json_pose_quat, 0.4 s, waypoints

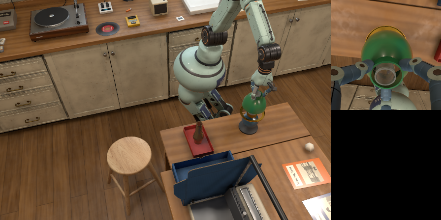R 324 -305 1046, -1 1 -100, -94 -34 0, 45, tips 0 -29 146, 27 16 146, -27 16 146. Base. Camera 459 -1423 2130, -34 57 -75, 88 48 -3
{"arm": {"position": [0.324, -0.305, 1.046], "rotation": [0.000, -0.819, 0.574, 0.004], "gripper": 0.045, "thumb": [0.000, -0.029, 0.146], "index": [0.027, 0.016, 0.146], "middle": [-0.027, 0.016, 0.146]}, "base": [0.000, 0.000, 0.000]}

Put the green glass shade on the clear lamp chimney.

{"arm": {"position": [0.324, -0.304, 1.000], "rotation": [0.000, -0.819, 0.574, 0.003], "gripper": 0.030, "thumb": [0.000, -0.016, 0.141], "index": [0.011, 0.006, 0.140], "middle": [-0.012, 0.007, 0.140]}}
